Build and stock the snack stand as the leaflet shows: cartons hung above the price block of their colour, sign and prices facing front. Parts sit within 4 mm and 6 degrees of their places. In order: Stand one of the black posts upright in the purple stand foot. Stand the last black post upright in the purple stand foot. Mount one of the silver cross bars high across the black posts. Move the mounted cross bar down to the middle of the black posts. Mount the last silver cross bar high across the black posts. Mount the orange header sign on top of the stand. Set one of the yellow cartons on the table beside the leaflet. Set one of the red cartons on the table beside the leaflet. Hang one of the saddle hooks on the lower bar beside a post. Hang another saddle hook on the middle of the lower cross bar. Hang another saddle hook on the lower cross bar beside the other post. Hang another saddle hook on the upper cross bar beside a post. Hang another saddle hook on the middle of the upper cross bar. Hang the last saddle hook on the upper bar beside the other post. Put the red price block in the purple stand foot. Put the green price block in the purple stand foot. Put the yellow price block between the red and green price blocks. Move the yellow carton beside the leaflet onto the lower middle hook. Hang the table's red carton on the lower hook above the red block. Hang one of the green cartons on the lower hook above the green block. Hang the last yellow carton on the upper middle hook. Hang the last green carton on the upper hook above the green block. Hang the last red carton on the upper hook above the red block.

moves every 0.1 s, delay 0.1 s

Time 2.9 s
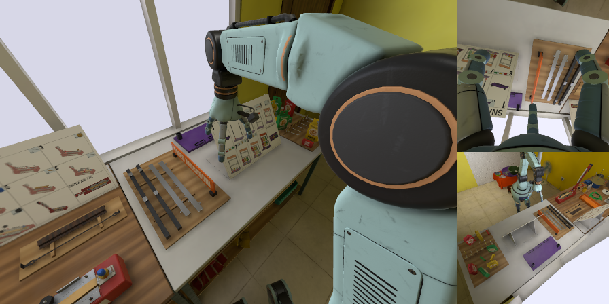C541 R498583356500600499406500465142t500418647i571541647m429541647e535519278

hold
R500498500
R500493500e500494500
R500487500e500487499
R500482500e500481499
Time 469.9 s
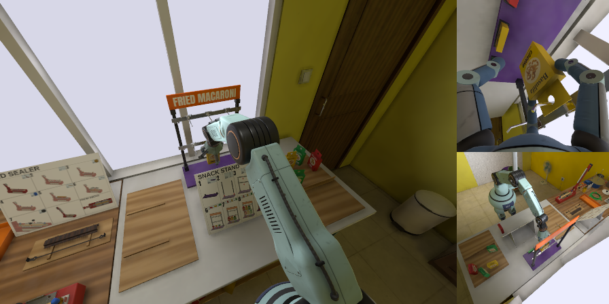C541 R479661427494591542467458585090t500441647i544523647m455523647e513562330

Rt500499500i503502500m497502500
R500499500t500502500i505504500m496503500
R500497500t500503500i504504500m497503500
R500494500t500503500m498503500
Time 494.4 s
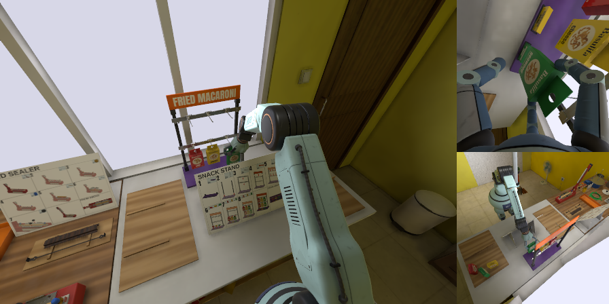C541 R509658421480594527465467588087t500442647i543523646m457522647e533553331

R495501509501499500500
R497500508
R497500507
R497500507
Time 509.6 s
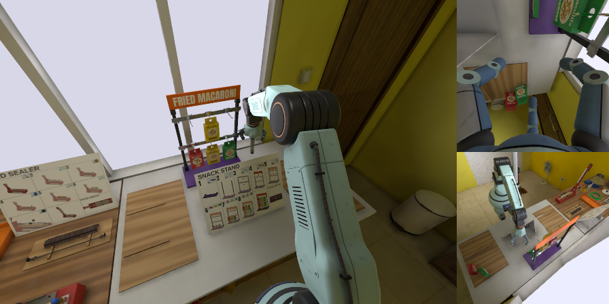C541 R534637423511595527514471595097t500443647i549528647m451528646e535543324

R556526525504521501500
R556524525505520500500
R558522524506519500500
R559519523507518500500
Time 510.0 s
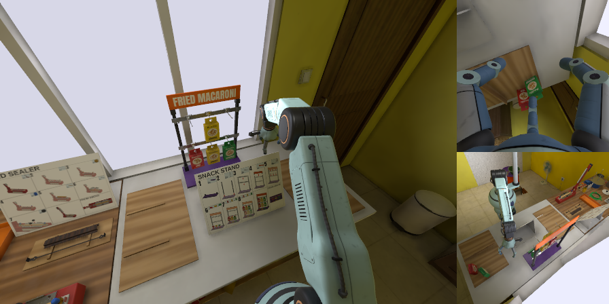C541 R559648433519594528543467584097t500443647i549528647m451528646e544556334

R562516522508518500500
R562513520508517499500
R563511518509516499500
R562512515509515498500
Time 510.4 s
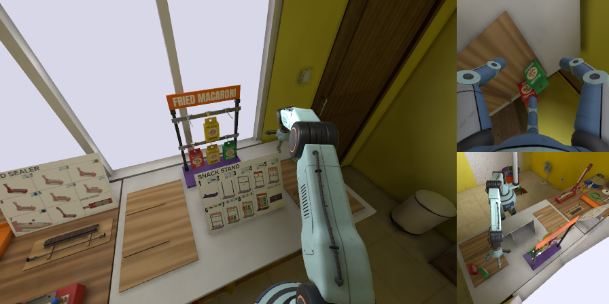C541 R586655442526591531563459566097t500443647i549528647m451528646e555570340

R558516511508513498500
R541526506505508498500
R524532502503504498500
R509526501
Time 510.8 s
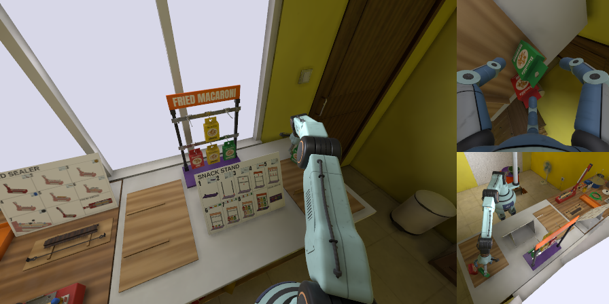C541 R607664446533588534572453551097t500443647i549528647m451528646e565584343

R502515501
R500507500
hold
hold
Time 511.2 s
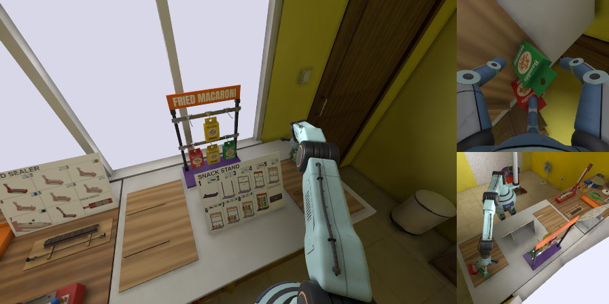C541 R609670446534587534572452550097t500443647i549528647m451528646e567590344

hold
hold
R500502500
R500505500
R500511500
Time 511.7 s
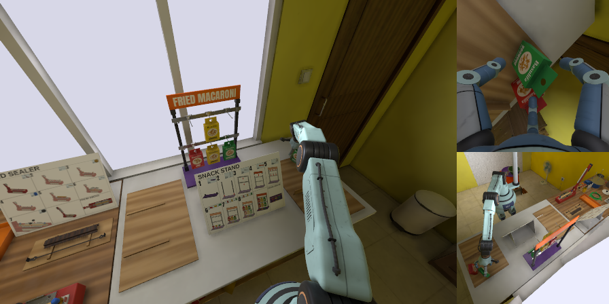C541 R609671446534587535572452551097t500443647i549528647m451528646e567589344

R501515500
R501517500500499500500
R501517500
R500513500
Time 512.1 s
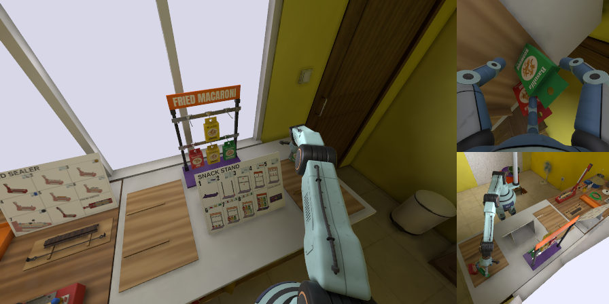C541 R609677446534587535571452551097t500443647i549528647m451528646e567593344

R500507500
R500503500
hold
hold
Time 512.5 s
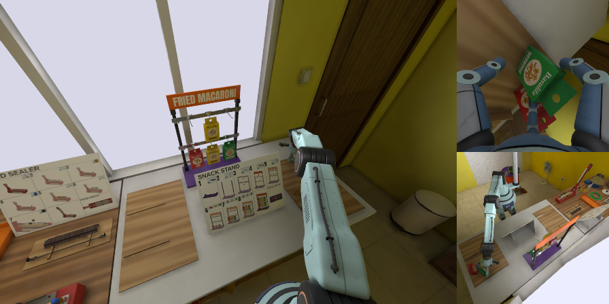C541 R609680446534587535571452551097t500443647i549528647m451528646e567596345

hold
Ri490495500m510495500
hold
Ri491495500m509495500
Ri490495499m509495499
Rm510495499
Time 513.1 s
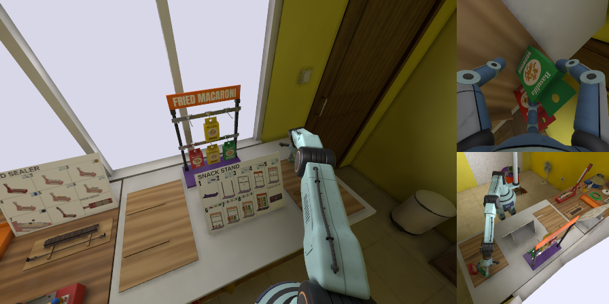C541 R609680446534587535571452551089t500443647i544524647m456524647e567596345

Rm510497499
hold
Ri491498499
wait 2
R500497500
R500491500
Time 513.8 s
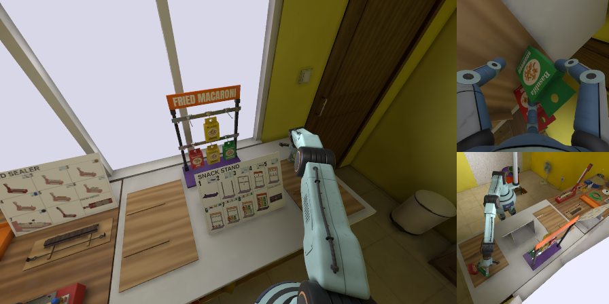C541 R609680446534587535571452551087t500443647i543523646m457523646e567596345

R500481500
R499471501500499500500
R493461504501497500500
R484455506501494500500
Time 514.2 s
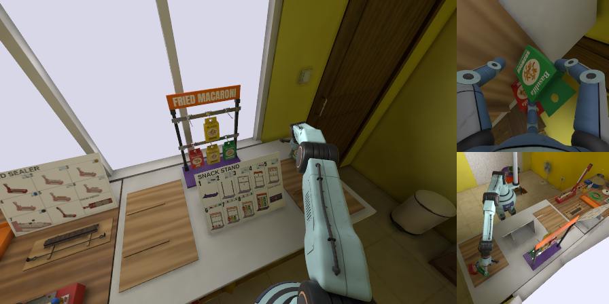C541 R608670446534587535571452552087t500443647i543523646m457523646e567591344

R468457504500488501500
R454462501498483501500
R444467497497479501500
R441472491496478502500
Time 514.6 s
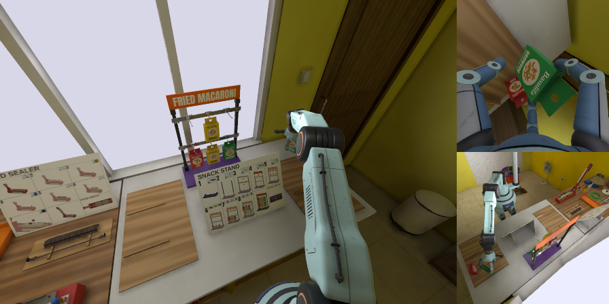C541 R592652448525588541559453565087t500443647i543523646m457523646e562575341

R441475486495478502500
R441475482496477502500
R442475477496477502500
R445476473497477502500
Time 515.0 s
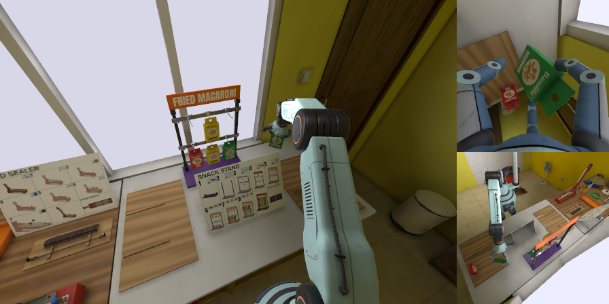C541 R567641441509590542535457584087t500443647i543522646m457523646e553558334

R446476469498478502500
R449475466498478501500
R450475462499478501500
R452476460499478502500
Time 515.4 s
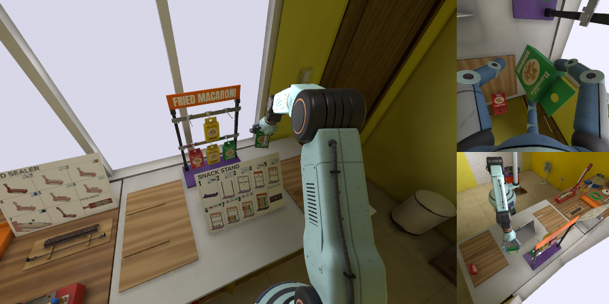C541 R544631428495591541506459591087t500443647i543522646m457523646e546542323

R454476459500479502500
R454476462502479502500
R455477476504480501500
R458480494505483501500
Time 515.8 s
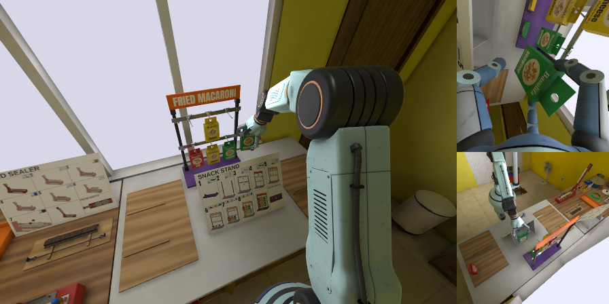C541 R523620411481590540479456588087t500443647i543522646m457523646e541529309

R467486514504489501500
R480494526502495501500
R489499523501498501500
R494500514
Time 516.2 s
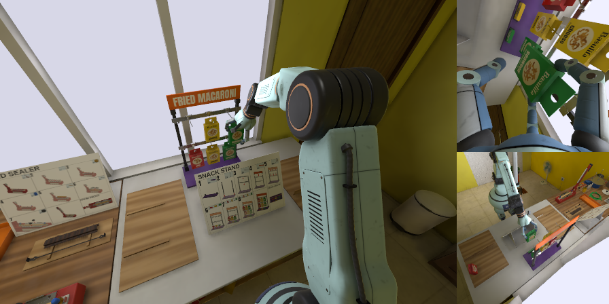C541 R511615417474588541467452582087t500443647i543522646m457523646e538530309

hold
R499499501
R500500500
hold
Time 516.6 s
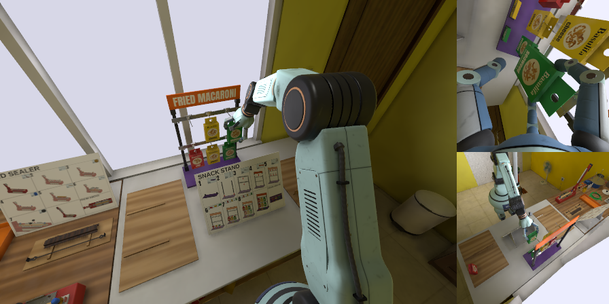C541 R510615420474587541467452581087t500443647i543522646m457523646e537532312

hold
hold
R499500503501500500500
R497500507
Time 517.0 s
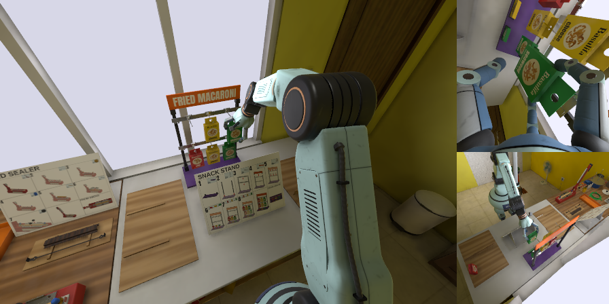C541 R510615420474587542467452581087t500443647i543522646m457523646e537532312

R496500509501501500500
R496499508
R497499507501500500500
R497499507
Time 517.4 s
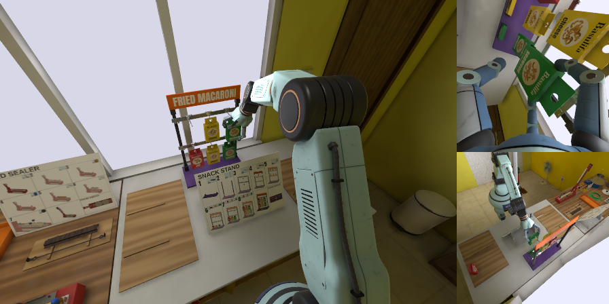C541 R508615423474587543468451581087t500443647i543522646m457523646e536534314

R497501508
R497502509
R497503509
R496503509
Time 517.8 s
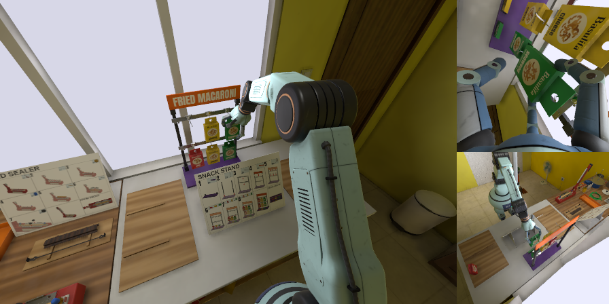C541 R507616427474587543468450581087t500443647i543522646m457523646e536536317

R495502511
R495501513
R495501513
R495501512501500501500
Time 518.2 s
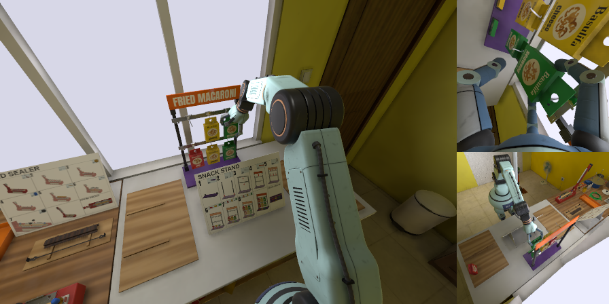C541 R505617432474587543468450581087t500443647i543522646m457523646e534541321

R496501508
R498502504
R500502502
hold
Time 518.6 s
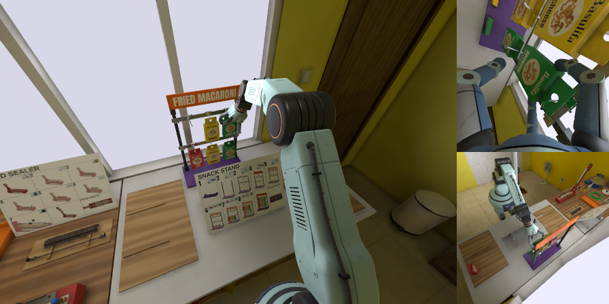C541 R504617435473586543468450580087t500443647i543522646m457523646e534544324

R500500500
hold
Ri493499499m507499499
Ri498500500m502500500
Rt500499500i501501500m499501500
R501500499t500496500i503502500m497502500
Rt500497500i503502500m497502500
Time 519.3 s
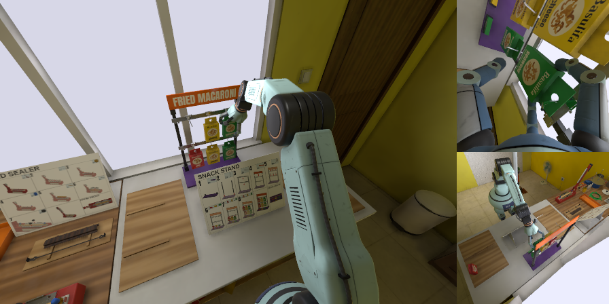C541 R504618435473586544468450580089t500442647i545523646m455523646e534544324

Rt500501500
Rt500502500i504503500m496503500
R500498500t500502500i503503500m497503500
R500494499t500501500i502503500m498503500
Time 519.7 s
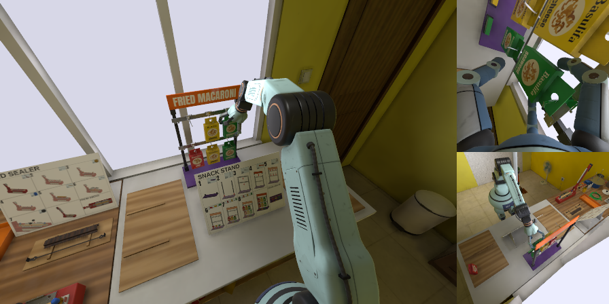C541 R504618435473586544468449580095t500442647i548526646m452526646e534544324

R501488498
R502484494t500501500
R507482484499500499500i500501500
R513482473498501498500
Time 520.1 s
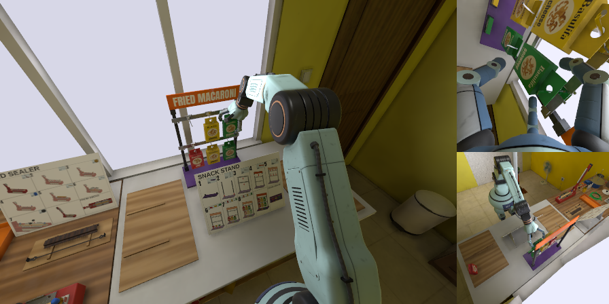C541 R505612433474586544468450580097t500443647i549528646m451528646e534542322

R523484464496504495500
R533489461493508491500
R541501471490515490500
R546512485488523491500
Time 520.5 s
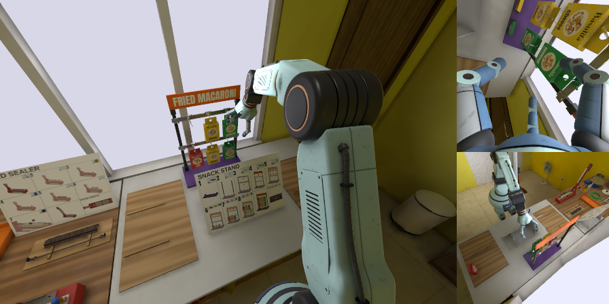C541 R516606418485591539471458586097t500443647i549528646m451528646e537531311

R546523498489529494500
R545529506491532495500
R545533509493533495500
R542535511495533496500
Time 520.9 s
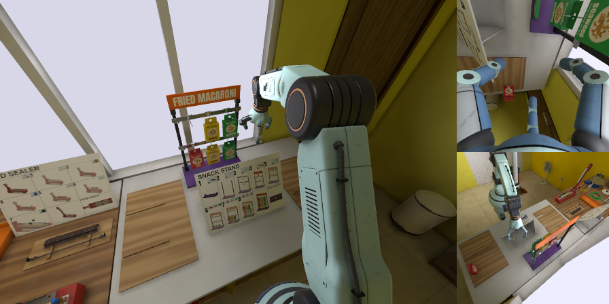C541 R536617416507596527508473596097t500443647i549528646m451528646e539534314

R542539513497534496500
R541541514499533495500
R541543514501532494500
R540546515503532493500
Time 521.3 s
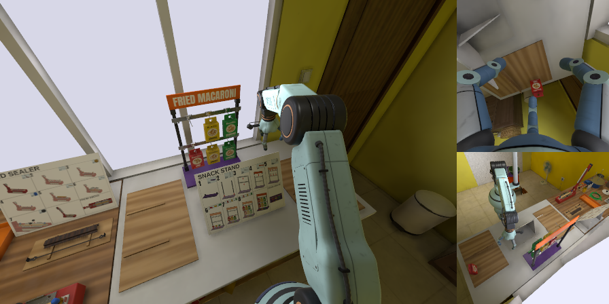C541 R555633421523596515552475582097t500443647i549528646m451528646e542547327

R538548516505530492500
R535547516506527492500
R524534512506518493500
R514520507505510495500
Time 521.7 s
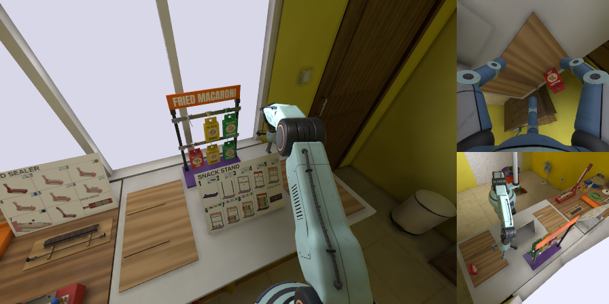C541 R571653427538592507577464552097t500443647i549528646m451528646e545567339

R506508504503504498500
hold
hold
hold
B500499500
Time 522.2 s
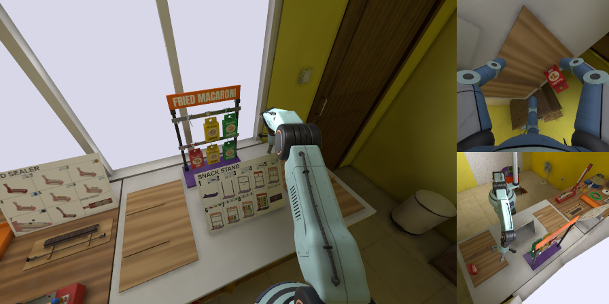C541 R574656429541591508579460546097t500443647i549528646m451528646e546572342

B499495500
B499488501
B498482501
B498477501
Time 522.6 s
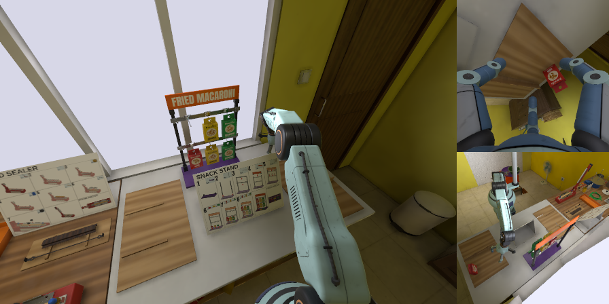C541 R574656429541591508579460546097t500443647i549528646m451528646e546572342

B497473501
B497469502
B497466502
B497464502
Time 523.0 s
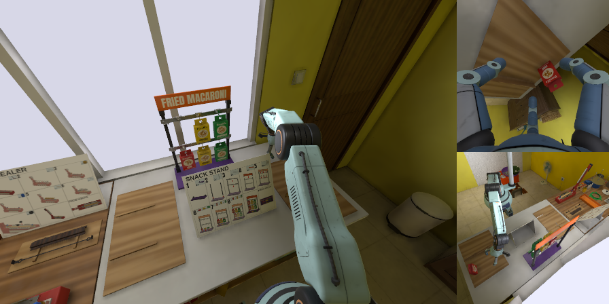C541 R574656429541591508579460546097t500443647i549528646m451528646e545572341

B497465502
B497465502
B496466502
B497469502
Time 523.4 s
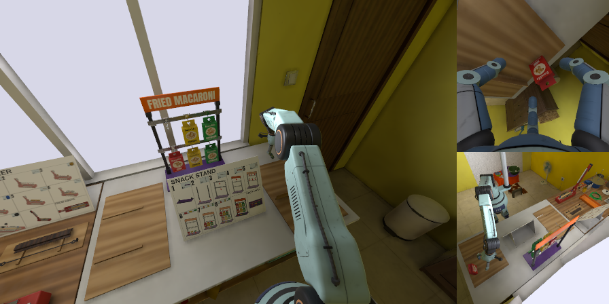C541 R574656429541591508579460546097t500443647i549528646m451528646e545572341

B497473502
B498478501
B498483501
B499488501
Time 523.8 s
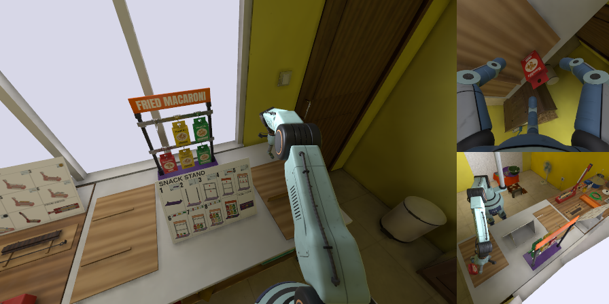C541 R574656429541591508579460546097t500443647i549528646m451528646e545572341

hold
hold
hold
hold
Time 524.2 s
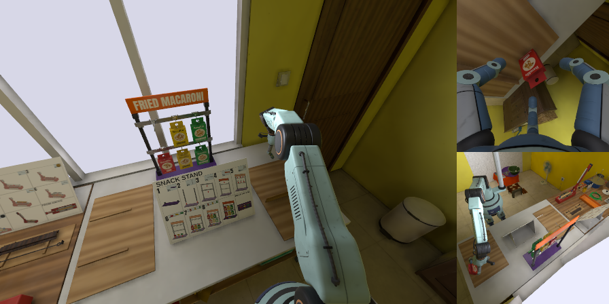C541 R574656429541591508579460546097t500443647i549528646m451528646e546572342

hold
R505502499501503499500
R509504498501507497500
R519507496503513494500
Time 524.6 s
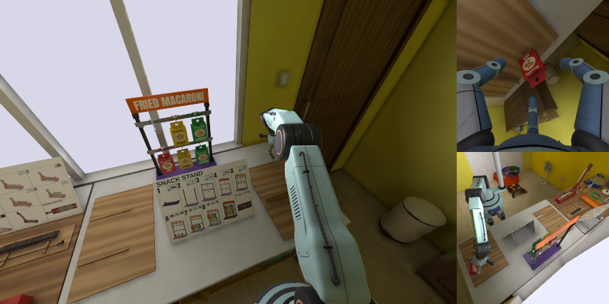C541 R575657429543590508580459543097t500443647i549528646m451528646e546572342

R528509494505518492500
R530511493506519491500
R527515492506518491500
R517521494504512493500
